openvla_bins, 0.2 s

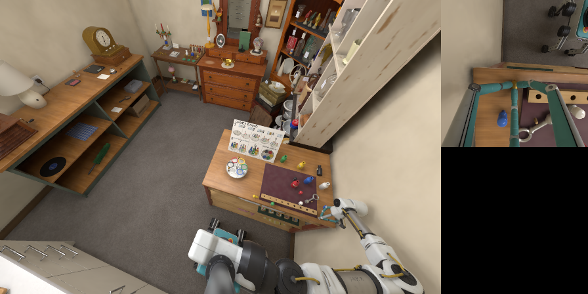R 721 500 1045, -8 57 81, -72 -60 36, 8, tips 0 -12 198, 10 6 198, -7 4 199. Base. Camera 1971, -1 -55 -83

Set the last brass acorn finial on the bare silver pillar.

135 129 127 130 139 133 0 128 128 128 128 128 128 128 128 128 128 128 128
